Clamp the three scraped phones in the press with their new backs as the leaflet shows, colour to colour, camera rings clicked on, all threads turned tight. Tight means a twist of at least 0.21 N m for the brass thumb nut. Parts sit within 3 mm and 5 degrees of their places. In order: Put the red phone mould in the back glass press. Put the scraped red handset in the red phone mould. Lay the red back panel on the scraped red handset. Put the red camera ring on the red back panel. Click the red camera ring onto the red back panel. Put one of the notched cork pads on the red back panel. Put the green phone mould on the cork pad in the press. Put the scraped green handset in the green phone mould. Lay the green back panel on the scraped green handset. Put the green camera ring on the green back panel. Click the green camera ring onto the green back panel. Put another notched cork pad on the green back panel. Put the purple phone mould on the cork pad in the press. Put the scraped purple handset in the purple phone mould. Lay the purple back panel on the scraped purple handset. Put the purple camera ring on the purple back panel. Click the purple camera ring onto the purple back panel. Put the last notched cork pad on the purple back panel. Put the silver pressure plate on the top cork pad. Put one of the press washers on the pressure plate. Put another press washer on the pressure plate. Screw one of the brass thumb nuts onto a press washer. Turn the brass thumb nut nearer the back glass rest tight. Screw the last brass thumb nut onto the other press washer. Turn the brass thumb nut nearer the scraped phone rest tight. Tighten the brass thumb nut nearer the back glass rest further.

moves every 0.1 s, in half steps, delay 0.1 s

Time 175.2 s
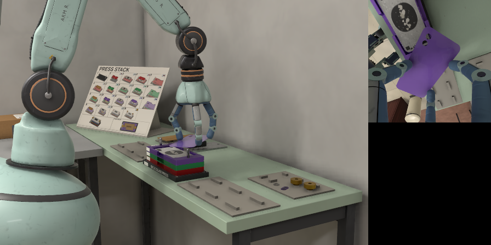C510 R505562557503600501593497464076t500456647i539525647m461526647e441440544

R477500547501446496500
R477500547499448496500
R474500548499448497500
R476500551499448497500
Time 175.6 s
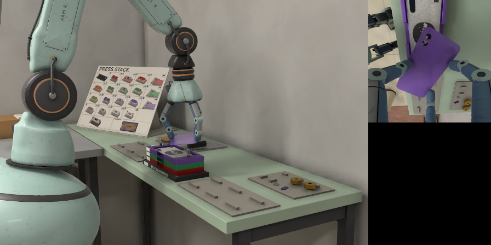C510 R501562566505600502600495499076t500456647i539525647m461526647e438439544

R475502553499450497500
R474506550499454497500
R480516539501464498500
R485528529501476498500
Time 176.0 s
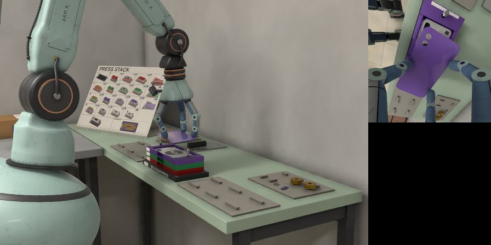C510 R495563577506600502593493536076t500456647i539525647m461526647e437439545

R493538514
R498540506500498500500
R499528502
R500512500
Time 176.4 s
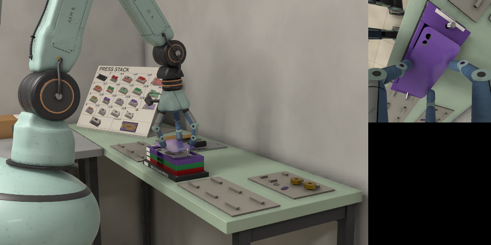C510 R493570581507600503588493546076t500456647i539525647m461526647e441441549

hold
hold
R500500500
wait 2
R500502500
R498506499500498500500
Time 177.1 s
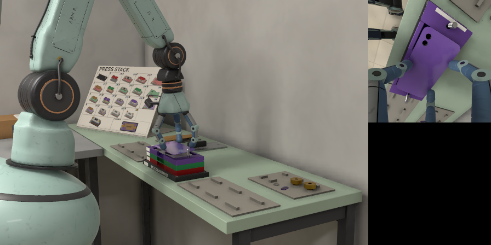C510 R493572581507600503588492546076t500456647i539525647m461526647e442442550

R498508499
R500508500
R500508500
R500510500
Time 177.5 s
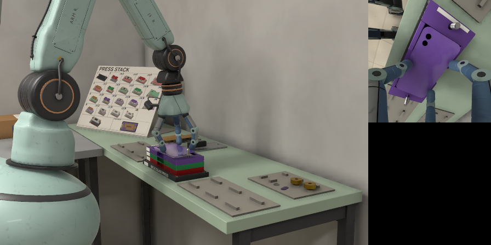C510 R493573581507600503588492547076t500456647i539525647m461526647e443442551

hold
R500502500
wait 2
Rt500504500i500497500m500497500
Rt500501500i499500500m500500501
R500490500t500498500i502501500m498501500
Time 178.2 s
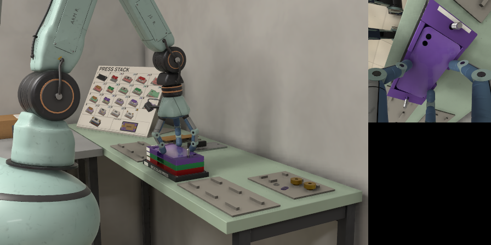C510 R493575581507600503588493547076t500456647i539525647m461526647e444443551

R500476500t500495500i504502500m496502500
R500464500t500488500i510505500m491504500
R500460500i508503500m493502500
R500474500i506501499m495501499
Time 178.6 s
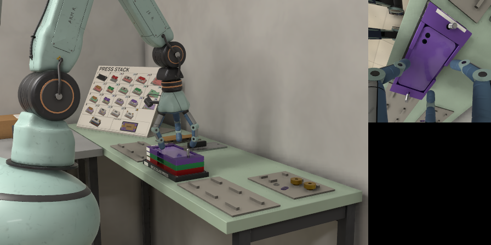C510 R493570581507600503588492547086t500450647i543528647m457528647e441441549

hold
hold
R500500500
R503498497502502501500t500506499i495496500m505496500
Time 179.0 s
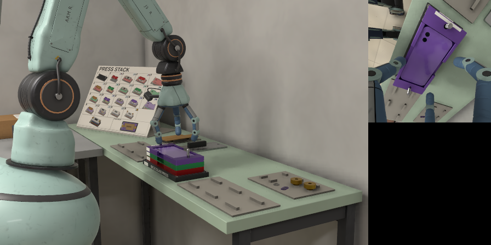C510 R493567581507600503588492547096t500444647i548529646m452529647e439440547

R522500485501514503500t500512500i489493500m510493500
R543500469501528503500t500511499i489493498m510493498
R557500459501542503500t500511495i489494494m510494494
R564500453501550503500t500511490i489494488m510494489
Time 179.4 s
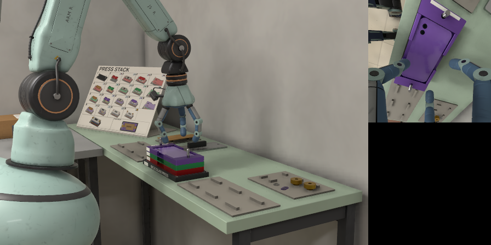C510 R498567577506600504593493537076t500454647i540523646m460523646e441441548

R562500452501552503500t500512487i489494488m511494488
R558502457501552503500t500512491i491494492m510494492
R557500459501554503500i491495497m509495496
R555500460501554503500i490494500m509495499
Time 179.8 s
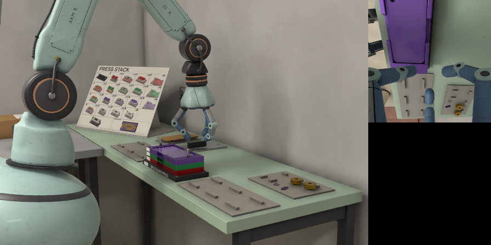C510 R511567567504600503600496499046t500469634i526515633m473515634e449443548

R552500461501554503500t500502500i496498500m505497500
R552500461501552503500t500504500i495497500m504497500
R550500462500552500500t500506500m503498500
R550500462500552500500t500506500
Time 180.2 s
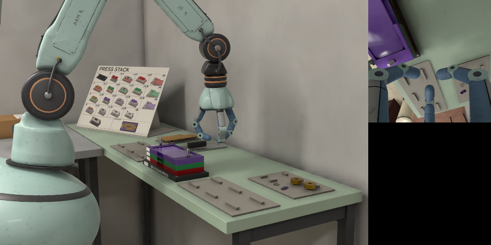C510 R523567559503600503591499460030t500474633i519511633m481511633e457446547

R549500464501552503500t500504500m502499500
R551500463501554503500t500501498i497498498m503498498
R552502461499554502500t500505496i491495494m509495494
R551506463499552502500t500502499i497498498m503498498
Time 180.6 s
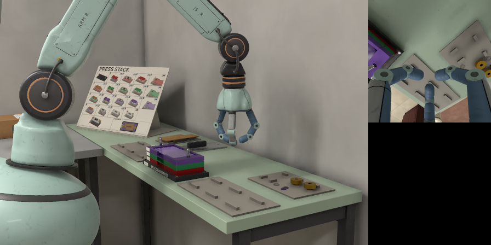C510 R534567551502600502568500426022t500480632i516509632m484509632e464450545

R551512463499552502500t500505498i494497497m506497497
R552518461499552502500t500499502i505503503m495503503
R552526461499552502500
R552534461500552500500i506503503m495503503
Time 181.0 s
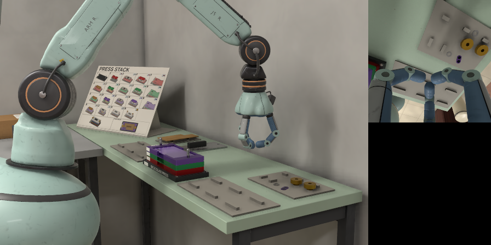C510 R545569542500600501534501406011t500484630i510506629m489506629e474455542

R551546463500552500500t500499501
R547552464499550502500
R539548469499536502500
R531538477498520499500
